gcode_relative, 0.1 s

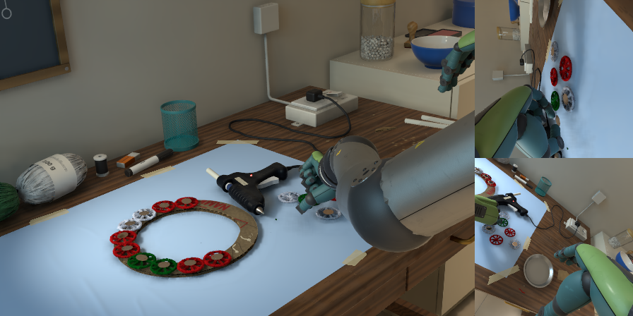R 589 -170 209, 0 0 -100, 99 11 0, 96, tips 15 -12 123, 21 106 124, 4 106 125, -13 107 122, -28 104 102. L 729 96 22, 59 36 -72, -53 85 0, 4, tips 17 -32 107, 18 -59 108, 7 -43 71, -10 -41 63, -21 -40 57. Camera -120 739 580, 79 -47 -40, -54 -84 -6

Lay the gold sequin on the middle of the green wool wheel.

T2 G91 G1 X3.2 Y-2.9 Z0.4 A0.0 B0.0 C0.0 S1.4
